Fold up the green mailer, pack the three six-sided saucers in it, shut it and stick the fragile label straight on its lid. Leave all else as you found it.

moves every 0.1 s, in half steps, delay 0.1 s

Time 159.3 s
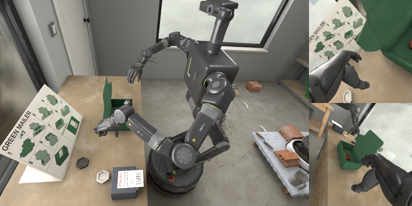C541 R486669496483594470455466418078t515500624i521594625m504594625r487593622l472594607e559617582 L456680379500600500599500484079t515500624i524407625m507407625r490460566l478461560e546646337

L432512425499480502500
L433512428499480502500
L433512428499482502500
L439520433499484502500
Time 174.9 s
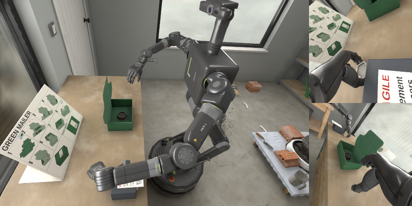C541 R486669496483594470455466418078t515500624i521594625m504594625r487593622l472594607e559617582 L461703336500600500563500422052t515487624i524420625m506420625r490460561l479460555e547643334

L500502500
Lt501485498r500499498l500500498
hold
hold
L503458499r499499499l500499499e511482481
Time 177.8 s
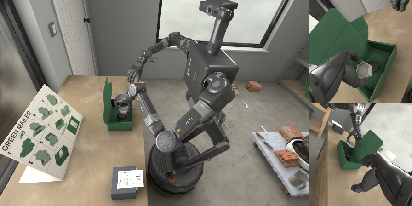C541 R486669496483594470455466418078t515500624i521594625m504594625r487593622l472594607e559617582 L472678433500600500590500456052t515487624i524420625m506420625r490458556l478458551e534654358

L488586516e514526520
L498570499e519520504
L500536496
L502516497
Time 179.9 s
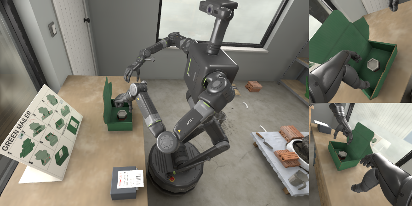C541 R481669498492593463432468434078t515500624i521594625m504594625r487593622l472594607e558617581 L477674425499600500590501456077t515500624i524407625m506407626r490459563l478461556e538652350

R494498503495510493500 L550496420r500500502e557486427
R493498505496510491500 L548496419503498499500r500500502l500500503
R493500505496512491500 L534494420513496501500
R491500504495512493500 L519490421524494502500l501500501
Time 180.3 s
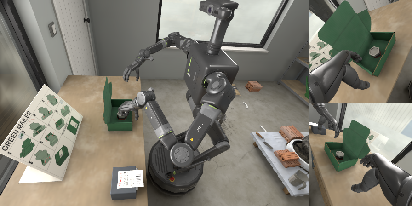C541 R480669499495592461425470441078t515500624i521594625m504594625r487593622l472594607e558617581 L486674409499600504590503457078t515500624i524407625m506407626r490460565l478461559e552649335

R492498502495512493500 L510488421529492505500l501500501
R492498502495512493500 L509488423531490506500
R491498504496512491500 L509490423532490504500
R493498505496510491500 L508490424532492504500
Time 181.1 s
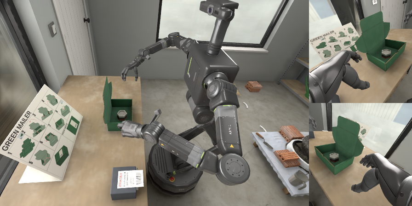C541 R476669501499589455414476455078t515500624i521594625m504594625r487593622l472594607e557618581 L490669380489589543594524474078t515500624i524407625m506407626r490460566l479461560e585629314

R499500502500500500500 L498498499502500501500
L499500502
R500498500
hold
hold
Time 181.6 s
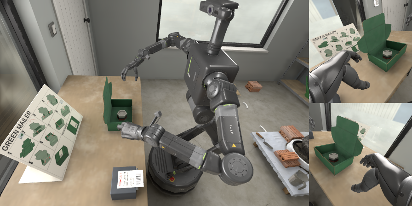C541 R476669501499589455414476455078t515500624i521594625m504594625r487593622l472594607e558618581 L489669380489589544594524475078t515500624i524407625m506407626r490460566l479461560e585629314

hold
L499500502
R497500501
hold
R500498500
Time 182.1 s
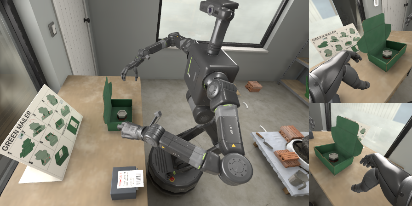C541 R476669501499589455414476455078t515500624i521594625m504594625r487593622l472594607e557618581 L489669380489589544594524475078t515500624i524407625m506407626r490460566l479461560e585629314

hold
Li499499500
Lt500503500i499496500m500498500r499500503l500501501
Lt500507500i498491500m499493500r499499525l501503513
Lt500510499i498490499m498489500r496474550l499491538
Lt500509499i498494499m498489500r497444551l494460547
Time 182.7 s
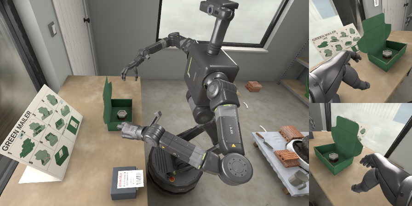C541 R476669501498589455414476455078t515500624i521594625m504594625r487593622l472594607e558618581 L489669380489589544594524475089t515505624i523400626m506403626r490461581l480464567e585629314

Li499496499r499443531l491439530
Lr501459507l494448507
Lr501481498l499473495
Lr500490498l501490496
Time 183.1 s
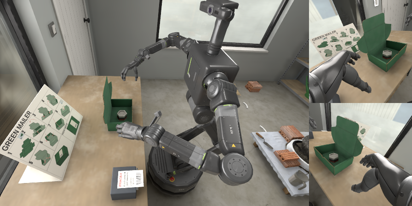C541 R476669501499589455414476455078t515500624i521594625m504594625r487593622l472594607e558618581 L489669380489589544594524475096t515512623i521394624m504394626r488400623l472404606e585629314

R499500486504502498500t500498500i500502500m500502500r500503500l500503499 L494500499504498498500t500495501i500505501m500505499r500504499l501513504
R500502459511508497500 L486502497507494495500t500490501i500511501m500511499r500511500l500506503
R500504438515512497500t500498500 L480504495513490493500t500486501i500512501m500511500r500511500l500506503
R497504425518514496500 L473506494517488491500t500487500i500512500m500513500r500511500l500504501
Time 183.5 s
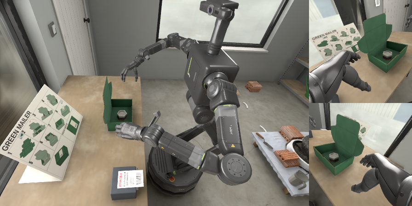C541 R476670496498591459412479457082t515498624i521595625m504595625r487596622l473596607e553622579 L488669380490588547595523478088t515505624i521403626m504401625r488403622l472408608e584632315

R495504415521518496500 L468506496519486490500t499488500i500512500m500513500r500511500l500508501
R495504403524520495500 L455508498520486488500t499494500i500511500m500512500r500511500
R493504402524522495500 L443510503523486488500t500494500i500504500m500505500r500504500l500503500
R494506400525520493500e397558394 L430512506525488489500t500496500i500503500m500504500r500503500
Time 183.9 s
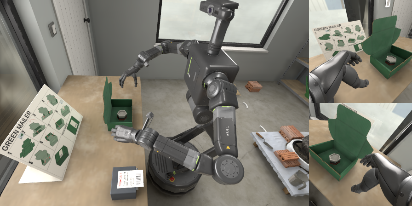C541 R476671478498596474407489466082t515498624i521595625m504595625r487596622l473596606e536637565 L480671380491581558598518490060t515492624i521417626m504416625r488416622l472415609e578639319

R496506401525520493500e399542381 L424514508524490490500t500496500i500502500m500501500
R497506400526520494500e406530366 L421512510521490491500t501487499i500508499m500504499
R498508402526520494500e418522360 L422512511521490491500t500498500i500501500m500501500
R485522420521516496500e443514381 L422512511523490492500t500501500
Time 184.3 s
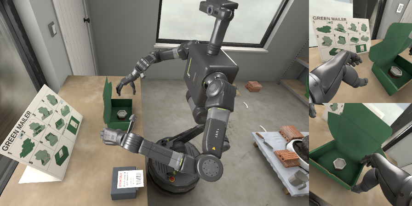C541 R474673457500600491402498479082t515498624i521595625m504595625r487596622l473596606e517644538 L464673382492570571599511500048t515483624i521422625m504419625r488418622l472416609e565649328

R467546445514510496500e471514417 L421514513524490490500
R462566474507504499500e494518458 L427512516523490492500t500503500
R474582492e512526484 L433512522523492492500
R490592501e523534497 L448514528525494496500
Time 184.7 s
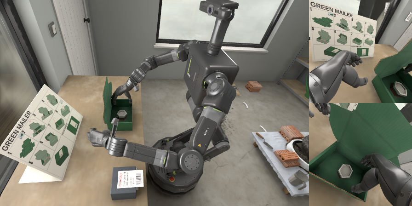C541 R468684447502600501401502486082t515498624i521595625m504595625r487596622l473596606e513648526 L447677385492557582600503508053t515487624i521419626m504419625r488418622l472416609e551654339

R498596503e525536500 L467510534528496500500
R502584504e523532499 L485514540528496500500
R502564504e517524498 L493512542529498502500
R503538502 L499508534521498503500
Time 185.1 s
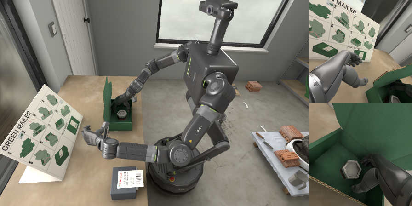C541 R467702447502600501401502486082t515498624i521595625m504595625r487596622l473596606e518654526 L440679393491540591599499510053t515487624i521419626m504419625r488418622l472416609e547660349

R503518502 L501506519511498501500
Rm500502501 L500498504
Rm501502501 L500500500
R505514503500500496500m501503502
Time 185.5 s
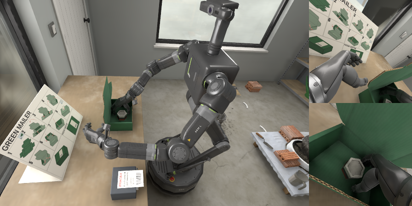C541 R467704447500600500401500486082t515498624i520595625m504594624r487596622l473596606e518655525 L440680396490533594599500511053t515487624i521419626m504419625r488418622l472416609e547661352

Ri501501500
hold
Rm501504502 L512500502500502500500
Rm501504502 L534500505
L550498510503500499500
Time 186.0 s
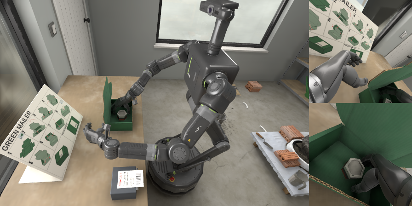C541 R467704447499600500401499486082t515498624i521596625m504594625r487596622l473596606e518655526 L442680397490533594599500510053t515487624i521419626m504419625r488418622l472416609e550662350

Rm501505502 L553496516504500500500
Rm501506502 L550492526506502501500
Rt501500501 L542488535508502502500t502505501
R504516505 L531484543509500500500t503506501e525508496
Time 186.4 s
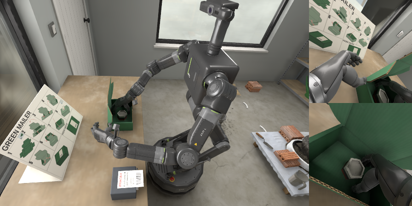C541 R467704447499600500401499486082t515498624i521596625m504594625r487596622l473596606e518655526 L453679400490530595599500510049t513484624i521419626m504419625r488418622l472416609e560666347

Rm501507501 L517482551512500500500t503507501e510506503
Rt501500500m501507501 L501484556513500501500
Rm501508501 L486488557513500501500t503505500
L483492543509500500500t503503500
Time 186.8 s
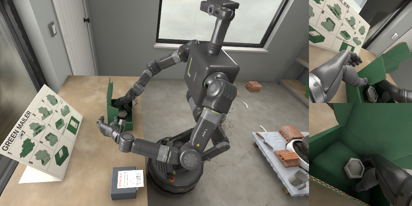C541 R467704447499600500401499486082t515498625i521596625m504594625r487596622l473596606e518655526 L456676409490523597599500510054t514488625i521419626m504419625r488418622l472416609e561667348

Rt501499499 L489496524
Rm501508501 Lt502500500
Lt502499500
Rm501509501 Lt502498500
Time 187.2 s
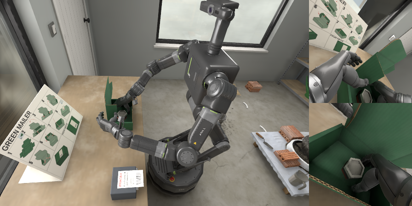C541 R467704447499600500401499486082t515498624i521596625m504595625r487596622l473596606e518655526 L454674414490519598600500510057t515491625i521419626m504419625r488418622l472416609e559669352

Lt500496500i500505500m500505500r500505500l500505500
L501500503t499495500
Rm501509501 L502500504t499495500i500505500m500505500r500505500
L505502503t500495500i500505500m500505500r500505500l500505500
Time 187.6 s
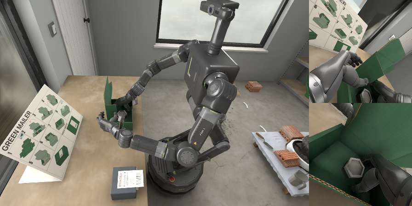C541 R467704447499600500401499486083t516498624i521596625m504595625r487596622l473596606e519655526 L455674415490519598600500510049t515488625i521423626m504423625r488422622l472420609e559669352

Rt500499500 L505502503t500495500i500506500m500504500r500505500l500505500
Rm501510501 L503500502t500495500i500506500m500504500r500505500l500505500
L501500507502500501500t500495500i500506500m500504500r500506500l500505500
L496500516t500495500i500501500m500504500r500506500l500505500
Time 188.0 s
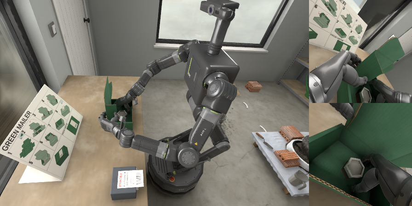C541 R467704447499600500401499486084t515497624i521596625m504595625r487596622l473596606e519655526 L456674415490519598599500510039t515483625i521429626m504428625r488428622l472426609e560669351

Rt500501500 L492500523503500499500t500495500m500504501r500506500l500505500
L489500524t500498499i500502499m499500500r500501500l500506500
Rm500510500 L489500519t501493499i500506499m500500499r500502499
L488500516m500500499r500502499
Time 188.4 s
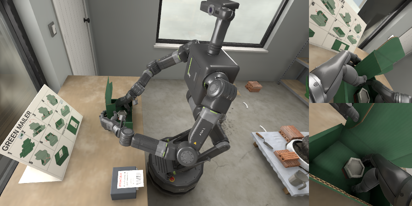C541 R467704447499600500401499486083t515497624i521596625m504595625r487596622l473596606e519655526 L455674418490517598599500510033t514479624i521431625m504431626r488432622l472432609e559669353

Rt499500500 L489500512t501494499i500505499l500502500
L490500510t501495499m500502500l500502500
Rt499500501m501510501 L490500510i500503500m500502500
L491500508t501496500i500503500m500502500
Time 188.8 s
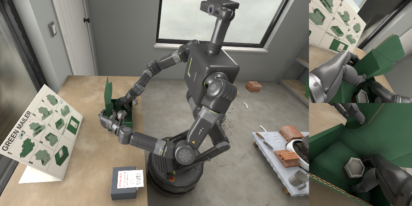C541 R467704447499600500401499486083t515498624i521596625m504596625r487596622l473596606e519655526 L453674420490517598600500510025t515474623i521436624m504432625r488434621l472435609e557669355

L490500506t501495500i500504500m500502500l500501500
L491502504t501494499i500504499m500503500l500502500
Rt500499500i500499501m501506501 L491502504t500493499i500505499m500504500l500503500
Rt500503500i499496500m501500500 Lt500492498i499505499m500504499
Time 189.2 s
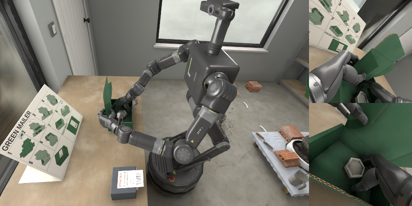C541 R467704447499600500401499486083t515498625i521596625m504596625r487596622l473596606e518655526 L452674421490517598600500510018t515470623i521440624m504435625r488434621l472437609e555669356

Rt500509501i499494501m500497500 Lt500492498i499505499m500503499r500501500l501502500
Rt500515501i500492501m500496500 Lt500491498i500506499m500503499l501503500
Rt500515501i500495501 Lt500491498m500503500
Rt500510501i500498501m500497501 Lt500491498i500507498m500503500r500501500
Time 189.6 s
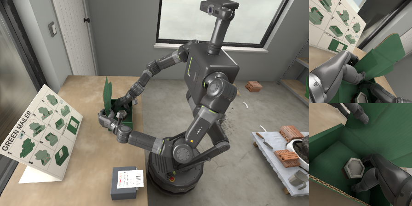C541 R467704447500600500401500486078t515500625i521592626m504595625r487596622l473596606e518654526 L451675422490517598599500510008t515465622i521444624m504439624r488435621l473440609e555669356

Rt500505500i500499500m500499500 Lt500492498i499507498m500503500l500502500
Rt500501500i500501500 Lt500491498i499508498m500503500r500501500l500502500
Rt500499500 Lr500501500l500503500
Ri501502500m500500501 Lt500490497i500509497m500503500l500503500
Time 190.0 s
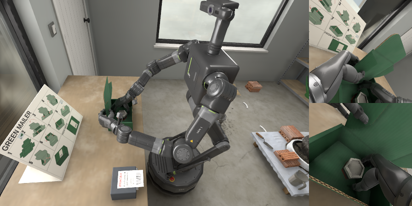C541 R467704447500600499401500486076t515502625i520592626m504595625r487596622l473596606e518654526 L451674421490517598599500510005t515464623i521444625m504443624r488436621l473443609e555669356

Rt500498500 Lt500489496i500510496m500503499r500501500l500503500
Rt500497499i501503499 L501500498t500494498i500505498m500501499l500501500
L501500494t500499500i499500500m500499500r500499500l500499500
L503500490t500501500i499498500m500498500r500498500l500498500
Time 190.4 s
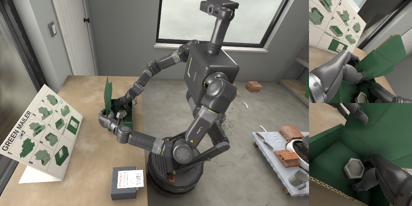C541 R467704447500600500401500486078t515501625i521594625m504594625r487596622l473596606e518654526 L451675421490517598600500510006t515465623i521444625m504443624r488437621l473444610e555669356

Ri500501500 L503500486t500501500i499498500m500497500r500497500l500498500
Rm500502501 L503498486t500502500i500498500m500497500r500497500l500497500
L502498488t500502500i500498500m500497500r500497500
L504498477497500501500t500509500i500489500m500491501r500492500l500489500
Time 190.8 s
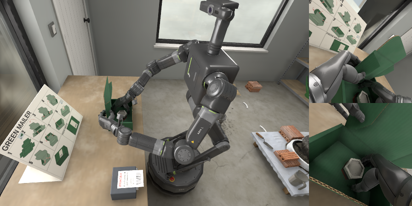C541 R467704447500600500401500486078t515501625i521595625m504594625r487596622l473596606e518654525 L452675418490517598599500510014t515469624i521440625m504440624r488433621l473441610e557669355

L506498453491500500500t500516500i500482499m500486501r500488500l500486500
R505494503 L508496438488500498500t500523499i500478499m500484501r500487501l500482500
R505454503 L511494432485500498500t500523499i500481500m500483500r500484501l498478499
R501416503t500498500i500501500 L514494434482500499500t500518500i500483500m500482500r500483500l500479498
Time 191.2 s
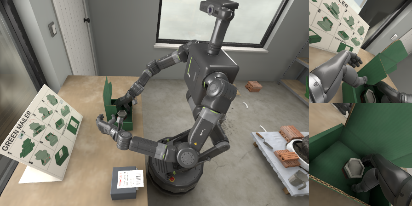C541 R467700447501600500401501486081t515500624i521595625m504596625r487596622l473596606e518653526 L454675407490525596599500510056t515491624i521418625m504422625r488418622l472421610e559666347

R499396502t500498500e471460502 L522494437480500498500t500512501i500486501m500482500r500483499l500483496e519466446
R502418501e475466500 L522494453483500497500t500505501
R503458502 L513496477r500496500l500496498
Lr500501500
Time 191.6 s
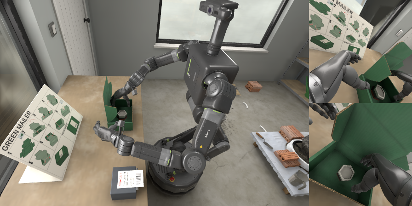C541 R467685447502600500401502486083t515498624i521596625m504596626r487596622l473596606e513648526 L457674396490536593599500511083t515502625i521404626m504404625r488402621l473407608e562660339

hold
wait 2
R502498501
R502498504 L503496502
R502498504500502500500 L502496504
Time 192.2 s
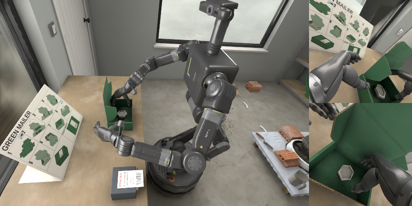C541 R467685447502600500401502486083t515498624i521596625m504596626r487596622l473596606e513647526 L457674396490536593599500510083t515502625i521404626m504404625r488403621l473406607e562661339

hold
hold
hold
R503540502t500506500i500495500m500495500r500494500l500495502 L522494506485504503500
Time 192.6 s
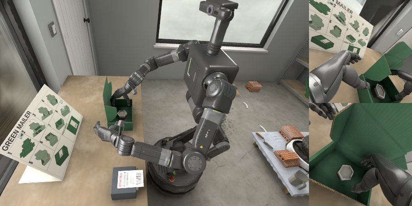C541 R467685447502600500401502487083t515498624i521596625m504596626r487596622l473596606e513648526 L457674397490536593599500510083t515502625i521404626m504404625r488403621l473406607e562661339

R503568502t500511500i500489500m500489500r500489500l500490503 L542490507471506507500
R505522503t500512500i500488500m500488500r500488500l500489502 L550486510464506507500
R503446506499498502500t500501500i500499500m500500499r500495500l500498500 L550486510464506507500
R505414528495496502500t501511500i500495500m500498500r500495500l499498499e491464536 L547486510464506507500
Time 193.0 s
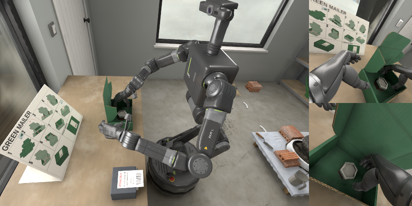C541 R467688448502600500401502486062t515508624i521585626m504586625r488585622l473585610e515649527 L466673398492556582600506506083t515502625i521404626m504404625r488403621l473406607e567653330

R513422554490494501500t500501500i500498500m500497500r500498500l499501499 L549490511465508505500
R521444576486492501500t500503500i500496500m500495500r500497500l500498500 L548488513465508505500
R525462590483490502500t500501500m500499500r500499500l500499500 L549488514463508504500
R527470595480490503500t501516498i500492499m500497499 L548488513464508507500
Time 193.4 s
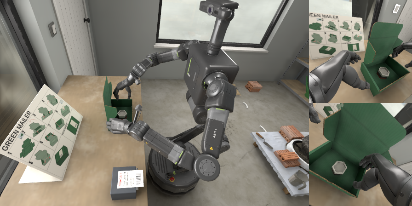C541 R471675461500600491402499481057t515511625i521583626m504583625r488582622l472585609e520644545 L476672399493575566599511498083t515502625i521404626m504404625r488403621l473406607e570647325

R525472594480490503500t500501500i500498500m500498500 L548490513464506507500
R512482589474490501500t500507500i500495500m500496500 L547490515463506504500
R495492582468490500500t499492500i500503500m500500501e583450593 L541492521464504503500
R487498580466492499500 L528494539466500499500
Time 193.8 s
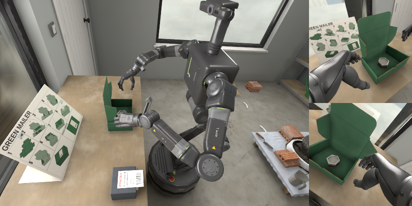C541 R473671479500596473404493474046t515518624i521578625m504580625r488582622l472584609e537636566 L485671401492589544599514491083t515502625i521404626m504404625r488403621l473406607e570646324

R484498581465492501500t500494500i500503500m500501500 L517498560466496495500
R484498578465492501500 L503498575468490491500
R479498573466494499500 L496502585469486489500
R464502556467498497500e525500509 L491504594470484488500e381524617
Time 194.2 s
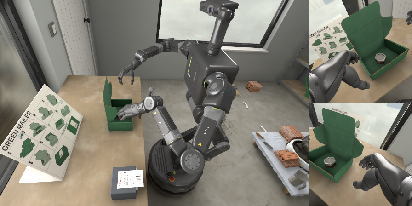C541 R470671494503587450405486471054t515512624i521581625m504581625r488582622l472584609e551625577 L487671415494597522600507495083t515502625i521404626m504404625r488403621l473406607e552654339

R446506531466502495500 L486504593470484488500
R428512498467506489500 L467508578472486489500
R413516476472508484500 L449518558477488492500
R409516462475510484500 L430530530487492495500
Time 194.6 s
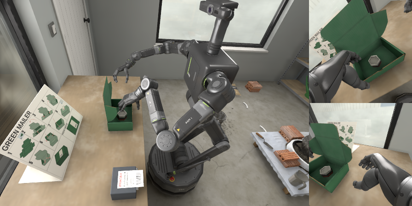C541 R458672497505574433404486477054t515512624i521581625m504581625r488582622l472584609e548632574 L482673430500600504600500505083t515502625i521404626m504404625r488403621l473406607e535655358

R411516462476512482500 L426544502
R413516462476512482500 L446566490
R417516460475510484500 L476588493e520522497
R438516456473508487500 L497600498
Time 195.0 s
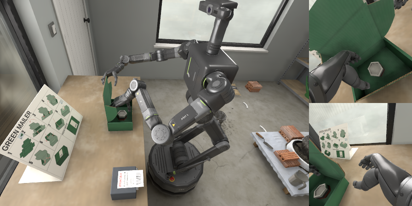C541 R439676489509560420401496486054t515512624i521581625m504581625r488582622l472584609e534644559 L469684432502600500600498507083t515502625i521404626m504404625r488403621l473406607e531655366

R462516453468506491500 L502600497
R486516451466504495500 L504582498
R501516450468502496500 L504556498
R505510466479502497500 L501528498
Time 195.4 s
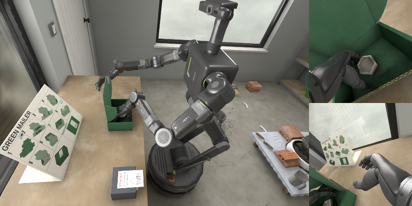C541 R432679478510536407401500489054t515512624i521581625m504581625r488582622l472584609e527654541 L469703432501600500600499507083t515502625i521404626m504405625r488403621l473406607e537661367

hold
R501500498
R499498497
Lm500497502
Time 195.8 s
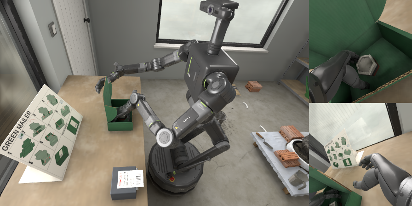C541 R432680476510532406401500490054t515512624i521581625m504581625r488582622l472584609e527656539 L468704432500600500600500507083t514503624i521404626m504406624r488403621l473406607e537662367

hold
Lt501500500
Lm501496502
hold
R498500496 Lm501495502
hold
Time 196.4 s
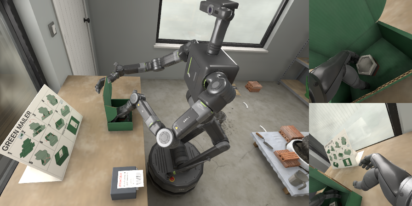C541 R432680476509532406400500490054t515512624i521581625m504581625r488582622l472584609e527656539 L468704432499600500600501507083t515503624i521404626m504406625r488403621l473406607e537662367

hold
Lt501499500m501494501
hold
R509498500 Lm501493501
R531498502500498500500e523502529
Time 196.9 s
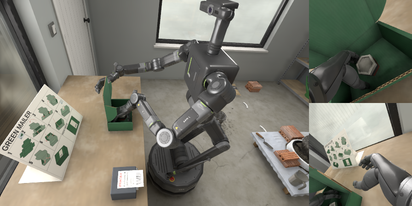C541 R432680475509532406401500490054t515512624i521581625m504581625r488582622l472584609e527656540 L469704432499600500600501507083t515502624i521404626m504406625r488403621l473406607e537662367

R548500500498498499500e537506540 Lm501493501
R555498496496498500500e543510538 Lm501492501
R553494488494498499500
R548488476494500499500 Lt501500500
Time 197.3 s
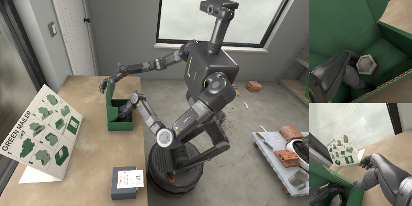C541 R442679475510531405401500489051t514515624i521581625m504581625r488582622l472584609e535658547 L469704432499600500600501507082t515502624i521404626m504405625r488403621l473406607e537662367

R539486464491500500500t501496500 Lm501492501
R527484453489500499500t502494500 Lm501491501
R513484445488498498500
R500486443488498498500t502495501
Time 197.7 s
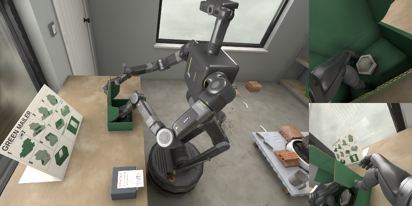C541 R449676468510525404401500489053t514514624i521581625m504581625r488582622l472584609e538660547 L469704432499600500600501507082t515502624i521404626m504405625r488403621l473405607e537662367

R493490452489500499500t502496501
R492496473t502498501
Rt503500500 Lm501491500
R498500499
